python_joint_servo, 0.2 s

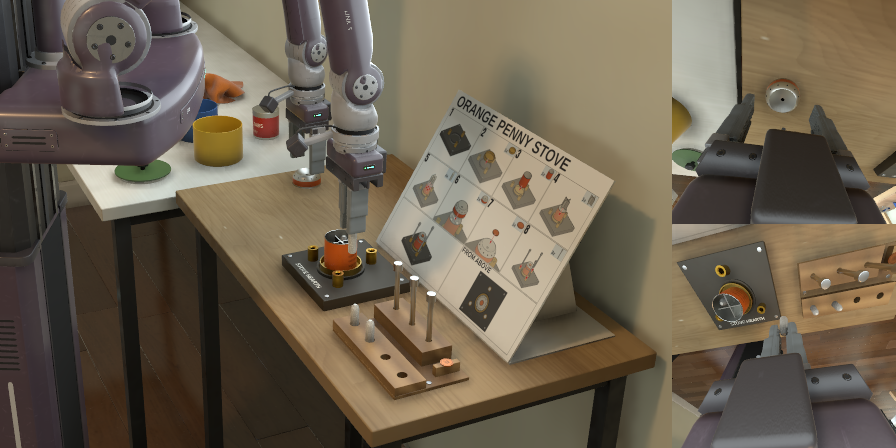R joints -19 40 24 105 -2 11 -5, 387 -77 154, 0 -1 -100, 44 -90 1, 12. L joints 43 36 68 66 0 10 -15, 298 410 51, 0 1 -100, 46 -89 0, 80. Torso joints 855. Base. Camera 379 -1568 877, -1 90 -44, 100 2 1
right.servo_j([-0.332, 0.699, 0.422, 1.833, -0.043, 0.191, -0.082])
right.gripper.move(0.012)
left.servo_j([0.750, 0.624, 1.185, 1.152, -0.007, 0.173, -0.270])
left.gripper.move(0.080)
torso.move(0.855)
base.move(0.000, 0.000, 0.000)

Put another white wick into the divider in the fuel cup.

right.servo_j([-0.480, 0.698, 0.412, 1.820, 0.006, 0.217, 0.017])
right.gripper.move(0.010)
left.servo_j([0.749, 0.624, 1.185, 1.152, -0.005, 0.173, -0.272])
